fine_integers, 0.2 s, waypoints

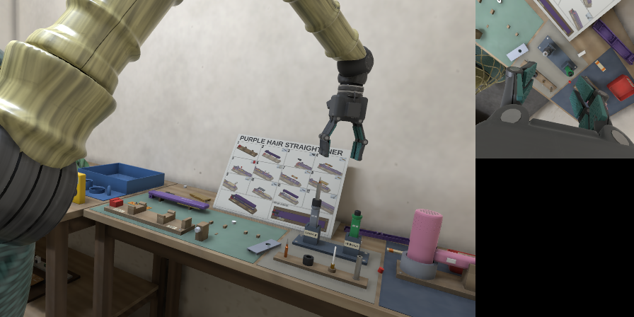R 765 -435 276, -1 0 -100, 53 -85 -1, 73. Base. Camera -101 -634 368, 85 50 -16, 52 -85 10
76532,-43482,27573,-30157,-8635,119,7311,0,0,0

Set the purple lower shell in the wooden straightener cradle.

81630,-46890,26921,-29063,-12025,-19,6303,7,0,-1
